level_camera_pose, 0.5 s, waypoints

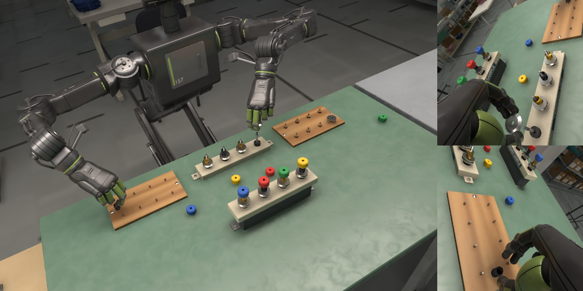R -365 684 571, -1 100 1, 95 1 -31, 25, tips 15 27 124, 24 67 126, 6 67 125, -10 40 66, -22 39 60. L 54 628 787, 0 100 -2, 31 2 95, 25, tips 15 -26 124, 24 -65 125, 6 -66 125, -10 -43 56, -22 -42 51. Base. Camera 743, -7 67 74, 100 10 0
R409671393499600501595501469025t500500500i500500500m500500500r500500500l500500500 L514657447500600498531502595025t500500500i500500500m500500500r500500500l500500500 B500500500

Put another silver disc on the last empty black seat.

R409671393499600500595501468025r500500499l501500499 L514663447499600499531501595010t502482495i498509498m500507498r500501501l501501501
